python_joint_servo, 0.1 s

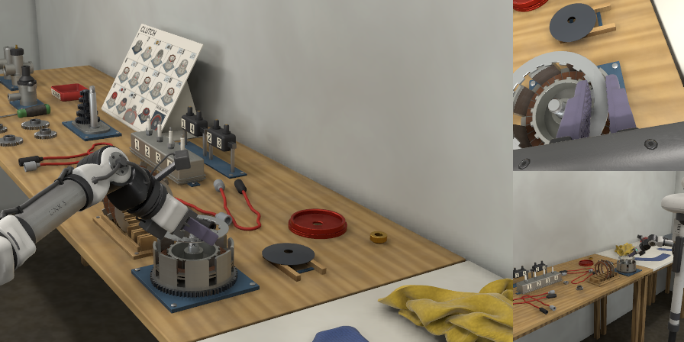R joints 80 79 -90 133 50 -57 -138, 748 -27 112, 74 24 -63, 31 -95 0, 17. Torso joints 653. Base. Camera 541 -1226 648, 22 92 -33, 97 -23 1
arm.servo_j([1.391, 1.374, -1.576, 2.315, 0.866, -0.989, -2.403])
arm.gripper.move(0.017)
torso.move(0.653)
base.move(0.000, 0.000, 0.000)

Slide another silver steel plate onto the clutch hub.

arm.servo_j([1.391, 1.373, -1.575, 2.314, 0.869, -0.990, -2.400])
arm.gripper.move(0.008)
